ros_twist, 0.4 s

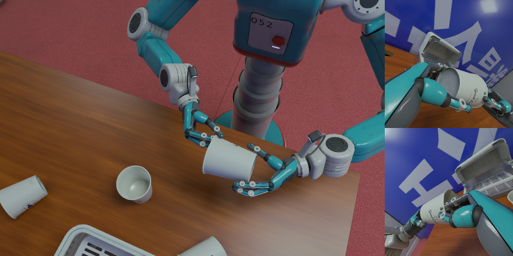R 371 -15 945, 17 98 1, 98 -17 -1, 0, tips 10 25 82, 14 35 83, 3 33 82, -8 29 81, -18 30 72. L 400 47 937, 1 -100 0, -100 -1 0, 63, tips 10 8 81, 14 -69 82, 2 -70 83, -9 -70 80, -19 -69 68. Camera 591 55 1459, -39 -21 -90, -38 92 -5

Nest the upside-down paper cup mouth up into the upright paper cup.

right_twist: {linear: {x: 0.003, y: -0.004, z: 0.000}, angular: {x: -0.06, y: 0.00, z: 0.00}}
right_gripper: {position: 0.000}
right_thumb: {thumb_x: 0.000, thumb_y: 0.000, thumb_z: 0.000}
right_index: {index_x: 0.000, index_y: 0.000, index_z: 0.000}
right_middle: {middle_x: 0.000, middle_y: 0.000, middle_z: 0.000}
right_ring: {ring_x: 0.000, ring_y: 0.000, ring_z: 0.000}
right_little: {little_x: -0.002, little_y: 0.004, little_z: 0.001}
left_twist: {linear: {x: -0.003, y: 0.051, z: 0.002}, angular: {x: 0.00, y: 0.00, z: 0.00}}
left_gripper: {position: 0.063}
left_thumb: {thumb_x: 0.000, thumb_y: 0.000, thumb_z: 0.000}
left_index: {index_x: 0.000, index_y: 0.000, index_z: 0.000}
left_middle: {middle_x: 0.000, middle_y: 0.000, middle_z: 0.000}
left_ring: {ring_x: 0.000, ring_y: 0.000, ring_z: 0.000}
left_little: {little_x: 0.000, little_y: 0.000, little_z: 0.000}
